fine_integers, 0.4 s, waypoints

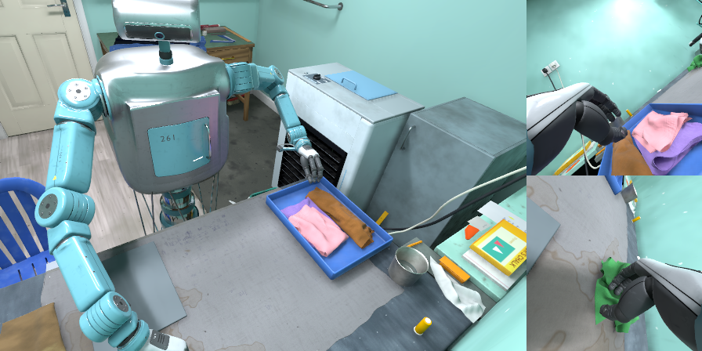R 683 -246 28, 33 -14 -93, 44 90 3, 32, tips 15 24 124, 22 70 125, 4 71 126. L 365 404 118, 71 -20 -68, -67 12 -73, 22, tips 15 -28 124, 21 -65 125, 4 -65 125. Base. Camera 945 -253 814, -62 46 -64, 53 84 9
68268,-24565,2767,6354,27061,-802,3195,1527,2358,12422,2153,7040,12526,428,7067,12561,36463,40362,11818,-15842,19583,-8967,2239,1531,-2801,12408,2124,-6537,12539,384,-6542,12517,0,0,0

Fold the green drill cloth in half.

68572,-24674,1970,6362,27042,-812,3223,1541,2332,12424,2150,7047,12524,431,7074,12557,36466,40367,11815,-15841,19583,-8970,2281,1525,-2795,12409,2130,-6596,12465,404,-6618,12545,44,5,0
